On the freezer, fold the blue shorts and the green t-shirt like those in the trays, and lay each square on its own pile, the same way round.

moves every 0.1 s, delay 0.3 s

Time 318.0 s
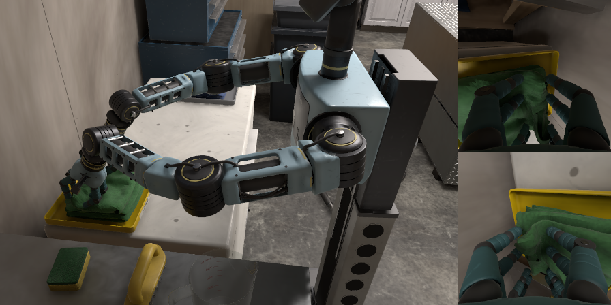C536 R404670462451586487587547487034t519474631i519525631m481526631r481474631e493621515 L401671433454588510413453513033t518525631i519476631m481475631r481527631e490618383

R498498501m500513504 L497498501
R498498501 L498498501500500502500
R498498501501500501500 L498498500
Rr500499500 L498498500
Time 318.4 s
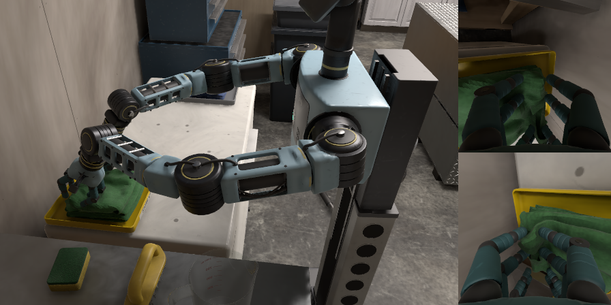C536 R402670462450586487587548487022t519479631i519517629m481518630r481482630e493620514 L400670433453588510413452513033t518525631i519475631m481475631r481525631e489618384

R499498501
R500498500500500501500 L499498500
hold
hold
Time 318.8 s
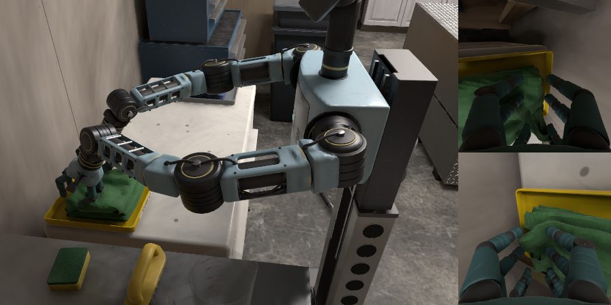C536 R401669462449585487586549488033t519475631i519524631m481525631r481475631e493620513 L398670433452587510414451513033t518525631i519475631m481475631r481525631e489618385

hold
R500499501500500501500 L500499501501500502500
R498499502500500503500 L498499501501500503500
R495499502501500505500 L496499501501500505500
R494499502501500506500 L494499501501500506500
